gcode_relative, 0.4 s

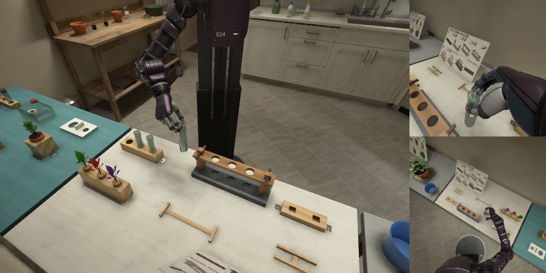R 479 -200 294, 11 51 -85, 98 -20 0, 23, tips 14 21 104, 20 56 105, 5 57 105, -9 36 47, -18 35 43. Base. Camera 1035 -156 724, -75 5 -66, 7 100 0

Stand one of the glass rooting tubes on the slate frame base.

G91 G1 X-2.1 Y84.3 Z-24.5 A-0.6 B-0.1 C15.4 S8.2
